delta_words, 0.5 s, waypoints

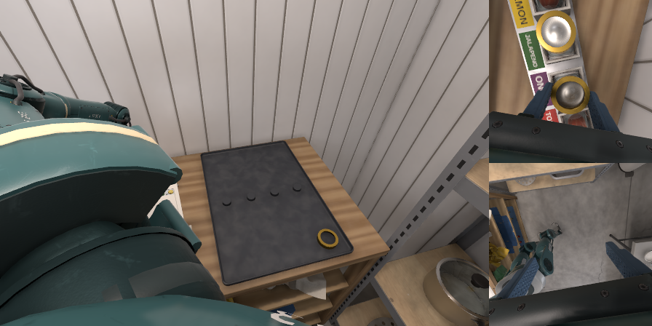R 339 197 -357, 0 100 0, 35 0 -94, 110. L -414 531 556, -26 97 -6, -20 1 98, 57. Base. Head 50 42. Camera 634, 0 67 74, 100 0 0

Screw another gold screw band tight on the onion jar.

R right 0 tipaway 0 L up 5 close 11 B500499500 E495499
